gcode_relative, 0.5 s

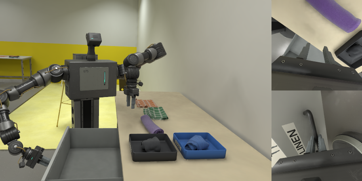R 459 -353 684, 30 82 -49, -17 -46 -87, 12. L 462 135 981, 0 0 -100, 100 8 0, 45. Base. Camera 1662 -485 1385, -86 47 -22, 47 88 5

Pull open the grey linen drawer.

T1 G91 G1 X2.8 Y8.7 Z0.0 A0.1 B-0.1 C0.3 S29.8
M100 (base) -0.1 0.0 -0.1
